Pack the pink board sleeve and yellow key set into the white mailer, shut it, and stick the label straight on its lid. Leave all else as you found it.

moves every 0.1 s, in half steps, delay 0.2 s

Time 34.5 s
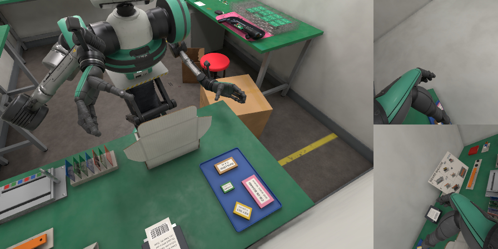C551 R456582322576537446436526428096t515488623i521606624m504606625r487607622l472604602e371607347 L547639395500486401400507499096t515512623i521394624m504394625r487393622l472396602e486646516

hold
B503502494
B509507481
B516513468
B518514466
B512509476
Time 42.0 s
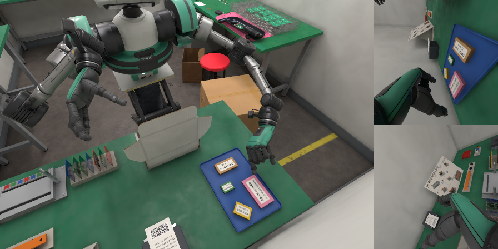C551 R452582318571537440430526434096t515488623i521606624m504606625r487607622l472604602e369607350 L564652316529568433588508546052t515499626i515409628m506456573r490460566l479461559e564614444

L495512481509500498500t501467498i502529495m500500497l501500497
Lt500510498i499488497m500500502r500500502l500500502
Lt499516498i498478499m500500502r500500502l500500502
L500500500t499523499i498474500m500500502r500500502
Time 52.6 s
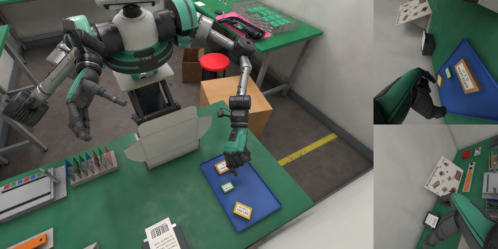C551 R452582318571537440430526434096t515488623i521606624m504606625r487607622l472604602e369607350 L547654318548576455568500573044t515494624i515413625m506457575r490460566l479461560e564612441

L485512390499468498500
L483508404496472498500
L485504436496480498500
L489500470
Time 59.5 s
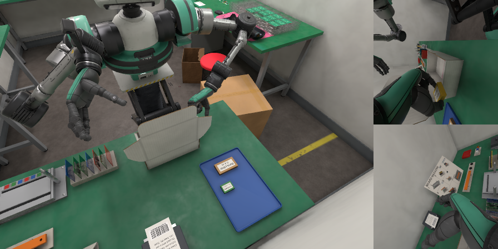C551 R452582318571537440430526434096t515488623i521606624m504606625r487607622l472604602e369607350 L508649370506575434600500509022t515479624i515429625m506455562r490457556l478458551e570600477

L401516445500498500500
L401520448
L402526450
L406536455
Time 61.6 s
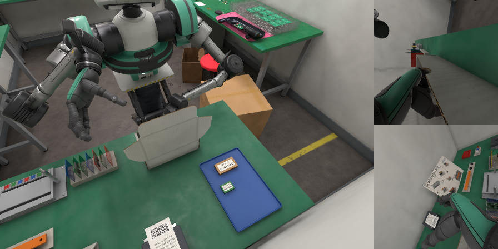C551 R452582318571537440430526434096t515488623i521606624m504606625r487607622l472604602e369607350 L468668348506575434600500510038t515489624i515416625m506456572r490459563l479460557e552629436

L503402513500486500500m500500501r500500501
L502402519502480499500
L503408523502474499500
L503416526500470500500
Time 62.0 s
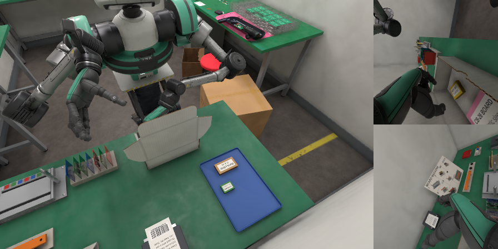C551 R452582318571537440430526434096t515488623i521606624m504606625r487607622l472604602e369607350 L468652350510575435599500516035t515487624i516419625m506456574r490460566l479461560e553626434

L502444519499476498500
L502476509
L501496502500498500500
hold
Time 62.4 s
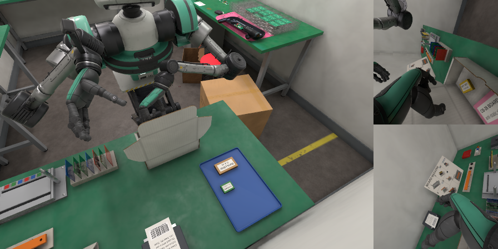C551 R451582318571537440430526434096t515488623i521606624m504606625r487607622l472604602e369607350 L470635355523575438594500535035t515487624i516419625m506456574r490460566l479461560e552624430

hold
hold
R500492503e511508501 L497492500e499488498
R500478503e524514504 L498478501499500498500e497478502
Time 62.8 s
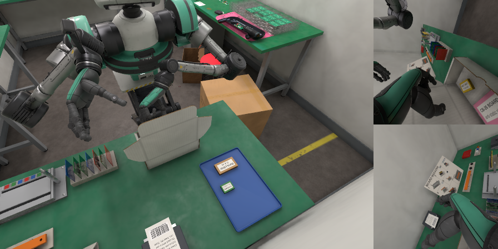C551 R452582318571537440430526434096t515488623i521606624m504606625r487607622l472604602e369607350 L470635355523575438594500535035t515487624i516419625m506456574r490460566l479461560e552624429

R500462503499500498500e529504511 L498462501e493464508
R500450503e527488512 L500452503e491456512
R498442504e529478511 L498442501e492450509
R500446503e526476510 L500446500e492452509
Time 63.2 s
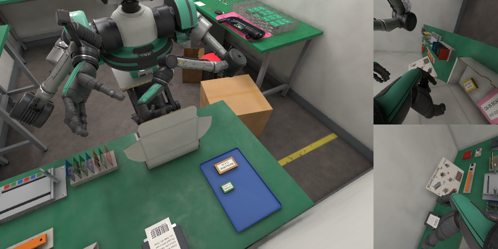C551 R451576318571536440430527434096t515488623i521606624m504606625r487607622l472604602e373609351 L470629355523575438594500535035t515487624i516419625m506456574r490460566l479461560e552619430

R502454499e517474512 L500454500e494454512
R502458499e516474513 L500458500e496454511
R500460500e516478513 L500460500e496456511
R500462500e517480515 L501462502e496458511
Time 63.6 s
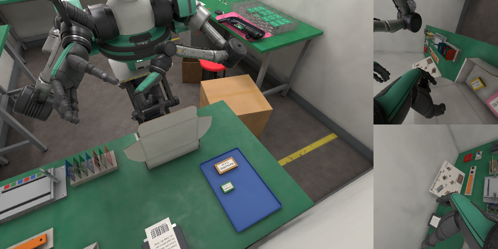C551 R451565318571536440430527434096t515488623i521606624m504606625r487607622l472604602e378603353 L469618355523575438594500535035t515487624i516419625m506456574r490460566l479461560e550609432

R502460499e518478514 L500460500e496458511
R502460499e520478515 L502460499e495456509
R502462499e521480517 L500462500e496458511
R502470499501500502500e513484520 L500470500501500502500e496462514
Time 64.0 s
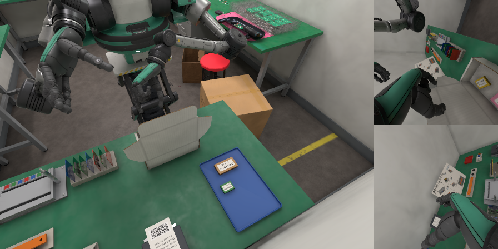C551 R451557318571536440430527434096t515488623i521606624m504606625r487607622l472604602e382599356 L469610355524575438594500535035t515487624i516419625m506456574r490460566l479461560e549600434

R502484499e508490517 L500482500e496476511
Re503500510 Le498492507
R500502500 L500502500
hold
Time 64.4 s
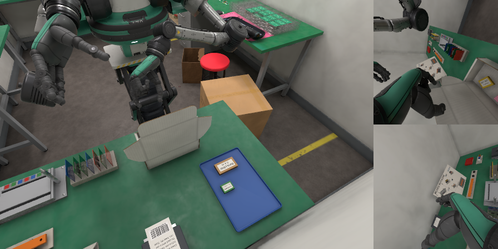C551 R452552318571537440430526434096t515488623i521606624m504606625r487607622l472604602e385595360 L469605355523575439594500535035t515487624i516419625m506456574r490460566l479461560e548592436

hold
hold
B496499503
B484496513
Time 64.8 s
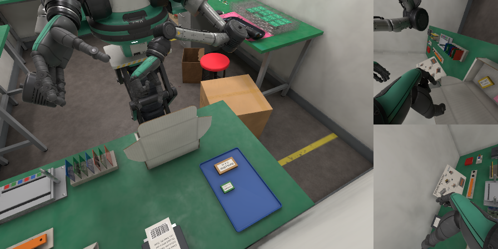C551 R452552318571537440430527434096t515488623i521606624m504606625r487607622l472604602e385596360 L470605355523575439594500535035t515487624i516419625m506456574r490460566l479461560e548592436

B468492526
B457489536
B454488539
B459489535
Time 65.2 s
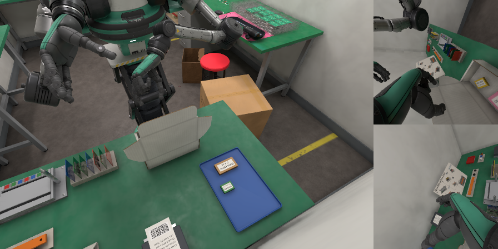C551 R454553321573538443432527432096t515488623i521606624m504606625r487607622l472604602e384595363 L470606359525576440592500539035t515487624i516419625m506456574r490460566l479461560e544592445

B471492525
hold
hold
hold
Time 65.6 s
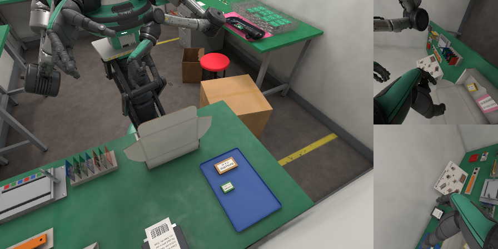C551 R451551340578536450440526425096t515488623i521606624m504606625r487607622l472604602e381595370 L464604378532575442588500548035t515487624i516419625m506456574r490460566l479461560e532592467

hold
hold
hold
hold
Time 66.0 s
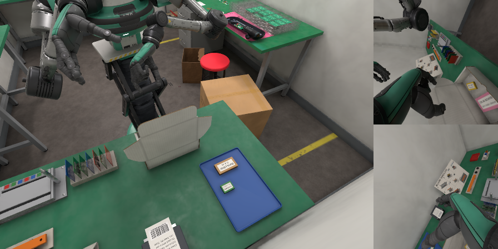C551 R454553336578538450440527425096t515488623i521606624m504606625r487607622l472604602e381595370 L466605376531576443588500548035t515487624i516419625m506456574r490460566l479461560e532592468

hold
L505502496
hold
hold
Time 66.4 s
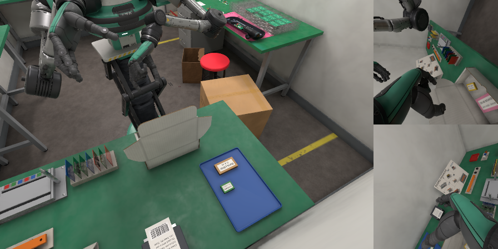C551 R452552338578537450440527425096t515488623i521606624m504606625r487607622l472604602e381595370 L465605377531575442588500548035t515487624i516419625m506456574r490460566l479461560e532592468

Lt500500501i500499501m500500502
Lt500506501i501492501m499499513r500500504l500500502
Lt500515501i503483501m498488534r499497529l501504514
Lt500521499i505482499m498458546r496470552l498488540
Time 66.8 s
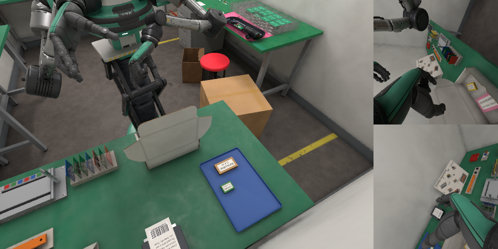C551 R452552338578537450440527425096t515488623i521606624m504606625r487607622l472604602e381595370 L465605377531575442588500548036t515488624i515418626m506456576r490460566l479461560e532592468

Lt500519498i505484498m499446536r497439548l493454546
Li503491498m500453516r497439525l492433526
Lm500474502r501467505l492449503
Lm500488500r501486498l499475492
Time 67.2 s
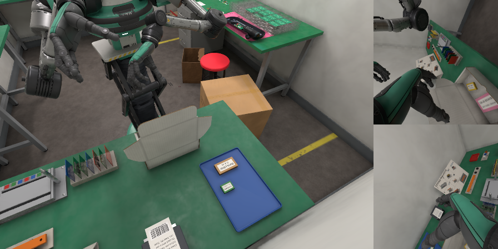C551 R453552337578537450440527425096t515488623i521606624m504606625r487607622l472604602e381595370 L465605377531575442588500548091t515510624i521397625m504412625r486419623l475435609e532592468

Lm500495500r501494499
Lt500497501i500503501m500501500r500497499l501497498
R499514496500494503500t500502501i500499500m500499500r500497500l500498501 L518500501503494508500r500501500
R500536487498484507500t500509502i500496501m500498500r500494500l500496502 L547500501508486519500t500496501i499500500m500500499r500500499l500501501
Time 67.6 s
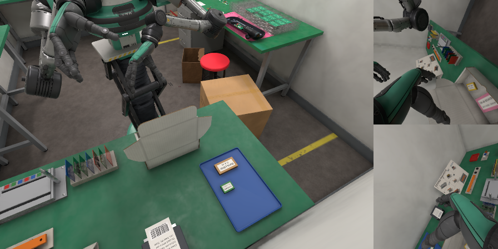C551 R453552338578537450440527425096t515488623i521606624m504606625r487607622l472604602e381595370 L465605377531575442588500548096t515512623i521394624m504394626r488394622l472397603e532592468

R499552483496478508500t500504501i500495501m500495500r500495500l500497502 L565502502509478528500t500497501i500503501m500504500r500504500
R498556481496478508500t500503501m500499500r500496500l500498501 L570502501509476531500t500494501i500504501m500501500r500506500l500501501
R498554484496476508500t500506501i500495501m500499500r500497500l500497502 L566502499508476532500t500497500i500503501m500502500r500503500
R498554484496476508500t500503500i500497500m500497500l500501500 L564504498508476532500t500497500i500504500m500505500r500504500l500503501
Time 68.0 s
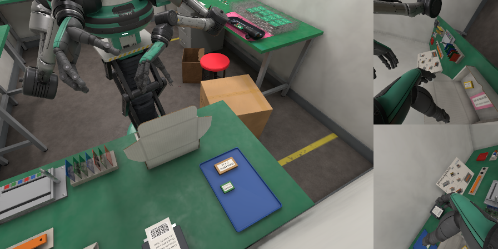C551 R453560335582540459447523418093t515494625i521601625m504603625r488601622l472601604e374599374 L475606377526582449581510558096t515508624i521397625m504397625r488397621l472399604e534592474

R496554485497478510500t500503500i500496500m500495500r500496500l500499500e438512534 L562506497509476531500t500497500m500505500r500504500l500502501
R493554485497478510500t500501499i500497500m500495500r500496500l500497502e442504533 L562504497508476529500t500496500i500503500m500505500r500505500l500501501
R493552485496476508500t500502499i500496500m500495500r500495500l500495502e446502535 L559504497506476531500t500496500i500503500m500505500r500505500l500502501
R493552488496476508500t500503500i500496500m500495500r500496500l500496502e452502533 L555506495505476532500t500497500i500503500m500505500r500504500
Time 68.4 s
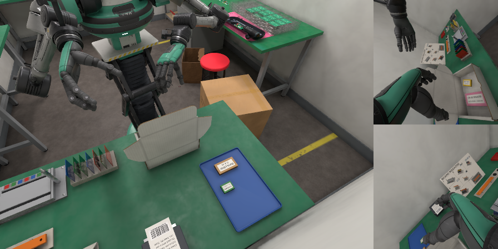C551 R452572332585544472461518410085t515497625i521596626m504600625r488597622l472598606e361603381 L488607377514590458566523571086t515503625i521403626m504402625r488403622l473404607e537592483

R493550488495478509500t500504500i500496500m500495500r500495500l500498501e457498529 L553508494506476531500t500496500m500505500r500505500l500503501
R493550488495478509500t500505500i500496500m500495500r500496500l500496502e461496525 L553508494506476531500i500503500m500505500r500504500l500503501
R491548489495478509500i500496500m500495500r500495500e463492524 L552506492506478531500t500496500i500508500m500505500r500505500l500503501
R490550490495478509500t500504500i500496500m500495500r500496500l500496501e465490520 L548508493508478532500t500497500i500503500m500505500r500504500l500504501
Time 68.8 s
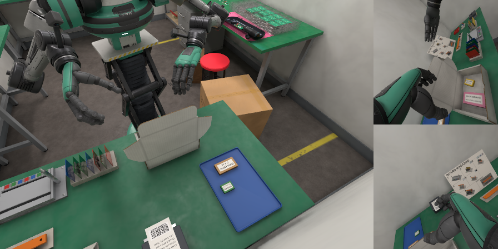C551 R451581330586548483474513404077t515501625i521592626m504594625r488592622l472594607e351604388 L498609376501593463549531581078t515499625i521406626m504407625r488408621l473407608e537593489

R491548492495478509500t500504500i500496500m500495500r500495500l500494501 L547506491508478532500t500497500i500507500m500505500r500505500l500505501
R491548492495478509500t500504500i500496500m500495500r500496500 L547510491508478532500t500496500i500503500m500505500r500504500l500505501
R491546489495478509500t500504500i500496500m500495500r500495500l500495500 L545512490508480532500i500508500m500505500r500505500l500505500
R491546489496478508500t500504500i500496500m500495500r500495500l500497500 L544512488508478532500t500496500i500503500m500505500r500504500l500504500
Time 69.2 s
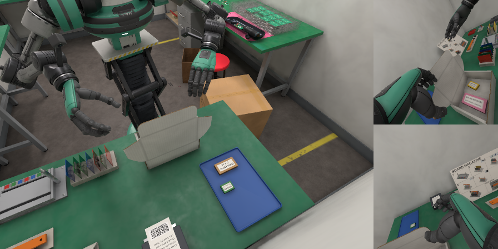C551 R449593328584554496491507401065t515507624i521586626m504587625r488586622l472587609e343601392 L508611375482593468524536590066t515495625i521413626m504414625r488414621l473413609e537594492

R491546489496478508500t500504500i500496500m500495500r500495500l500496500 L540514486509478531500t500496500i500503500m500505500r500505500l500504500
R491546489496476508500t500505500i500495500m500495500r500496500l500496500 L537514486511478530500t500496500i500504500m500505500r500504500l500503500
R491544489495476509500i500495500m500495500r500495500l500496500 L534514486511478530500t500492500m500505500r500505500l500504500
R491544489495478509500t500505500i500495500m500495500r500496500l500496500 L536516484511476530500t500495500i500505500m500505500r500505500l500504500
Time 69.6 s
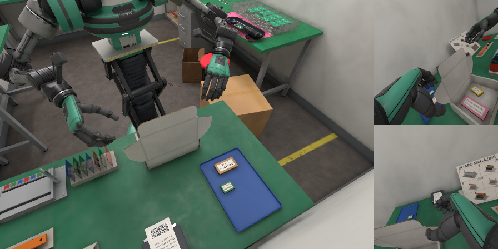C551 R448602326581559507505504400056t515511624i521582626m504582625r488581622l472583609e339597393 L516613373468590469504534594057t515491625i521418626m504420625r488419621l473418609e536595492

R493544491496478508500t500504500i500495500m500495500r500495500l500495500 L535518483512476529500t500496500i500506500m500505500r500505500l500504500
R493542488496478508500t500505500i500494500m500495500r500496500 L532520482512476529500t500495500i500506500m500504500r500504500l500504500
R492542486496478508500t500504500i500494500m500495500r500495500l500495500 L528522481512476529500i500507500m500505500r500505500l500504500
R493542488496478508500t500505500i500495500m500495500r500495500l500496500 L525524480513478530500t500495500i500506500m500504500r500504500l500504500
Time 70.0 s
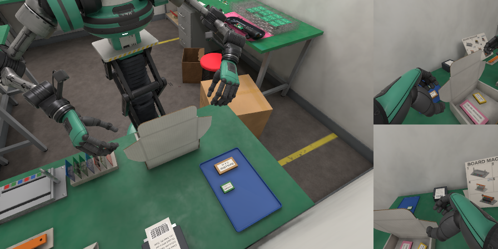C551 R446613324574565519524501403043t515517624i521575626m504575625r488574622l472576609e336592390 L523617369452583470480522595044t515484625i521425626m504427625r488426622l473423609e535597490

R493540491496478508500t500504500i500494500m500495500r500495500l500495500 L524526479515480529500t499495500i500506500m500505500r500505500l500504500
R495534491495480507500t500505500i500496500m500495500r500496500l500496500 L521528476515480529500t499495500l500505500
R497522492497488505500t500505500m500497500 L514520482509486521500t500494500
R499510498t500502500m500499500 L505510493505492509500t500496499i500503499m500501500
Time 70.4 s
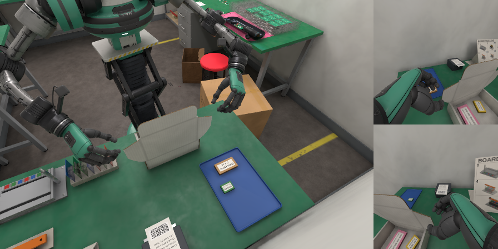C551 R444622322566569529540500408031t515522625i521568626m504569625r488568622l472571609e338592387 L528622364440574470462506592031t515478625i521432626m504432625r488431622l472428609e533598485

Rt500505499i500497499m500498500 L500500500501498502500t500497500i500500499
R500498503500500500500t500502500i500500499m499500500 Lt500499500
Rm499500500
R499500498i500501500m500499500l500499500 Lt500499500m500501500l500501500
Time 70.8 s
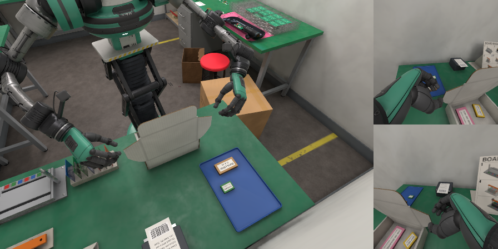C551 R444624322564571530543500410024t516527624i521565625m504566625r488567622l472569609e340593387 L529624363436571470457500590024t515473624i521434625m504434625r488433621l472431609e532599482

R510504503t500501500i500501501m501499500r500498500l500498500 L487506493t500498499r500503500l500502500
R526506510t500506498i500498500m501498499r500495500l500495500 L462516481t500493498i500502499m500502499r500505500l500505500
R536510517t499503500i500499500m500497500r500498500l501497500 L449520474t500497500i500501500m500503500r500502500l500503500
R539514518t499500500m499500500r500496500l501496500 L453518476t500497501i500503501m500505500r500503500l500503500
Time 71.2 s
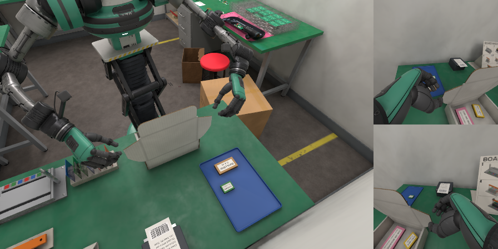C551 R446624322564571530543500410023t516527624i521566625m504565625r488566622l472568609e340593387 L527625362436571470457500590023t515471624i521433625m504434625r488434622l472433609e532599482

R534514517t500503500i500498500m500499500 L465516484t500499501i500506501r500505500l500504500
R524510511t500501500m500498500l500497500 L477512490t500497500i500504500m500504500
R513506507t500504500i500496500m500495500r500497500l500498500 L488506494t500499500i500501500m499500500r500503500
Ri500496500 Lt500494498i500502499m500501499
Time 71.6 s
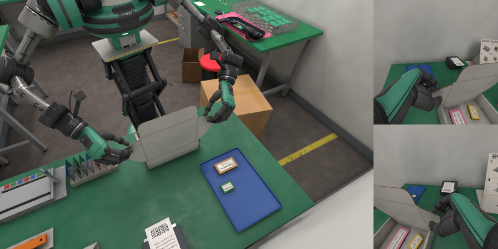C551 R452627325564571530543500410019t515530624i521565625m504564625r488562622l473563609e344596386 L519628357436571470457500590015t515468625i521437626m504439625r488438622l472437609e529601478

Rt500503500i500496500m500497500 Lt500498500i500503500m500501500
Ri500499500m500499500r500497500l500498500 L498498501t500496499i500503499m500502500r500502500l500502500
Rt501507498i500497499m500498499l500497500 Lt501493498i500504499m500502500r500503500l500503500
Rt501513496i500494498m500496499 Lt500498500i500503500m500503500
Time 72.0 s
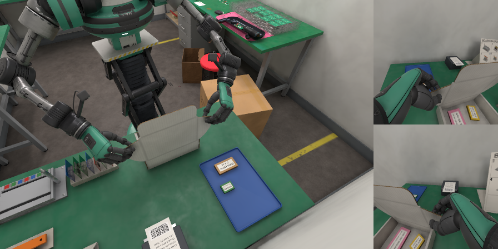C551 R454628326564571530543500410010t515534624i521560625m504559625r488559622l473561609e345598386 L517629357436571470457500590008t515464624i521441625m504441625r488441622l472439609e529602478

Rt501515495i500493498m500495499 Lt500499500i500501500m500501500
Rm500497499r500497500l500498500 Lt500495498i500503499m500501499r500503500l500502500
Ri500495498m501496498r500496500l500497500 Lt501486495i500507497m500504498r500501500l501500500
Ri500494498r500497499l500497500 Lr500503500l500503500
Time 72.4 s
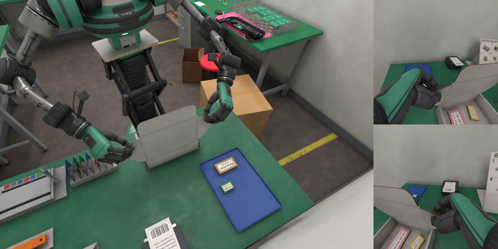C551 R454628326564571530543500410000t516542622i521556624m504557625r488557622l473559609e345597386 L517629357436571470457500590003t516461623i521443625m504443625r488444622l472442609e529602478

Rt501509496r500496498 Lt501489496r500504498
Rt501510496
R500498503498506504500r500498499 L498500501502494496500i499507498
R499498508496514508500 L497498505504484492500
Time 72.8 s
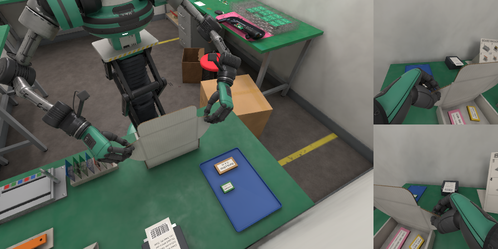C551 R454628326564571530543500410000t516542622i521556624m505556624r487555622l473555609e345597386 L517629357436571470457500590000t516458622i521444624m504444624r487445622l472445609e529602478

R497498512496524508500 L493500511505474493500
R498498517498534504500e492512522 L488500514503468498500
R496498518500538503500i499495498 L486502514502464499500
R499498518500538500500 L486502514502462499500
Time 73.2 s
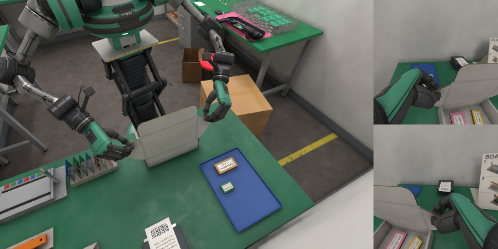C551 R454628327564574521531500405000t516542622i521556624m505556624r487556622l473555609e344598387 L517629358444574463445500584000t516458623i520445624m504444624r487445622l472445609e529602480

R502500519500538500500 L483504511501462502500
R503500520500538500500 L480504510501462502500
R505500522500538500500r501495498 L477504510501462502500
R507500522500538500500 L476506509500462500500e459532494
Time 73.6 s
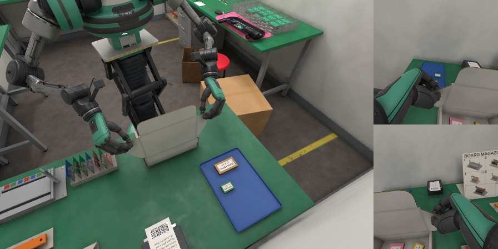C551 R453628330567575502503500400000t515542622i521555624m505556624r487557622l473555609e345605395 L515628360456574449424500565000t515458622i520445624m504444624r487444622l472445609e525608485

R510500523500538500500 L474506505500462500500
R513500523502538499500 L471506505501464502500
R519500524502538499500e560538524 L468506502501464502500
R521500524500538500500e564534521 L466508499503462500500
